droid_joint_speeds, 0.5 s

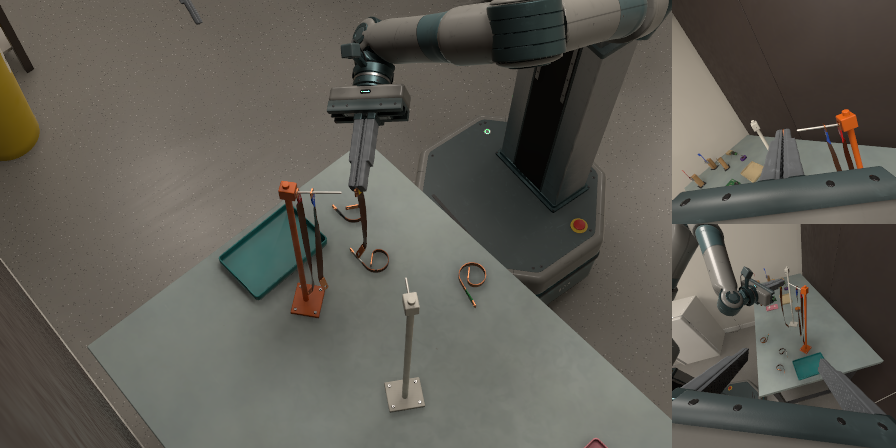R joints 79 40 -38 82 -66 97 -21, 652 -191 1304, -1 79 -61, 94 -20 -27, 128. L joints 126 12 -132 116 -121 110 125, 678 237 1262, 67 72 -17, 67 -69 -26, 2. Torso joints 774. Camera 1094 870 2474, -25 -43 -87, -82 57 -5

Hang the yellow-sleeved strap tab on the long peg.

[0.00, 0.00, 0.00, 0.00, 0.00, 0.00, 0.00, 0.00, -0.01, -0.01, 0.01, -0.02, 0.00, 0.00, -0.01, 1.00, 0.000]
